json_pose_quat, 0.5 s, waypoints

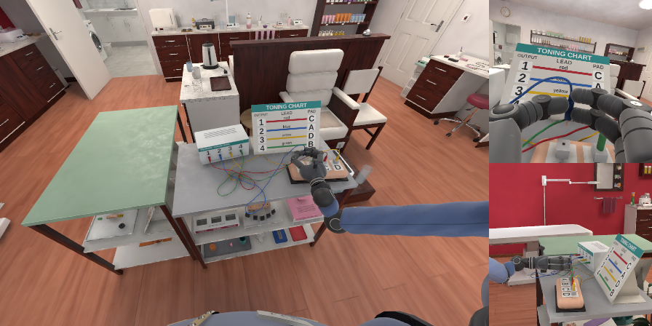R 793 -305 153, 100 4 2, 4 -100 8, 2, tips 0 -14 159, 15 10 160, -15 12 160. Base. Camera 137 -9 745, 70 -1 -71, -2 -100 0
{"arm": {"position": [0.793, -0.305, 0.153], "rotation": [0.014, 0.699, 0.044, 0.714], "gripper": 0.002, "thumb": [0.000, -0.014, 0.159], "index": [0.015, 0.010, 0.160], "middle": [-0.015, 0.012, 0.160]}, "base": [0.000, 0.000, 0.000]}

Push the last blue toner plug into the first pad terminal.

{"arm": {"position": [0.793, -0.305, 0.123], "rotation": [0.009, 0.699, 0.039, 0.714], "gripper": 0.000, "thumb": [0.000, -0.004, 0.153], "index": [0.015, 0.002, 0.155], "middle": [-0.015, 0.003, 0.156]}}
